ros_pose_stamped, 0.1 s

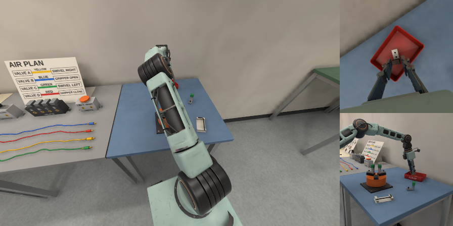R 747 -121 883, 26 -14 -95, -46 -89 0, 32. Base. Camera -5 109 1391, 64 -22 -74, -33 -94 0
pose: {position: {x: 0.7473, y: -0.1213, z: 0.8828}, orientation: {x: 0.960, y: -0.236, z: 0.146, w: 0.038}}
gripper: {position: 0.0319}
base: {forward: 0.0000, left: 0.0000, turn_left: 0.000}

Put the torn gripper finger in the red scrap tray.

pose: {position: {x: 0.7473, y: -0.1213, z: 0.8829}, orientation: {x: 0.960, y: -0.236, z: 0.146, w: 0.037}}
gripper: {position: 0.0350}
